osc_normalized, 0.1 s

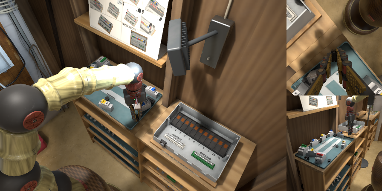R 486 -58 77, -4 -6 -100, -73 68 -1, 13. Base. Camera 65 -386 919, 51 35 -79, 55 -84 -1

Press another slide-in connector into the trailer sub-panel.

[-0.028, -0.103, 0.060, -0.004, -0.014, 0.071, 1.00, 0.000, 0.000, 0.000]
